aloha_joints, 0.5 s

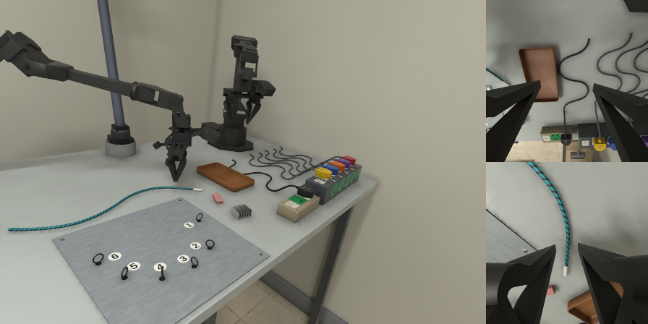R joints 61 45 54 0 77 5, 331 24 42, 3 5 -100, -83 56 1, 28. L joints 39 -10 110 0 79 38, 296 277 176, 1 -1 -100, 3 100 -1, 66. Camera 946 -368 368, -65 68 -34, 68 72 13
[0.683, -0.171, 1.922, 0.003, 1.378, 0.655, 1.00, 1.067, 0.793, 0.946, 0.004, 1.344, 0.093, 0.42]

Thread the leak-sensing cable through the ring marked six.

[0.683, -0.171, 1.922, 0.003, 1.378, 0.655, 1.00, 1.064, 0.836, 0.966, 0.007, 1.274, 0.185, 0.30]
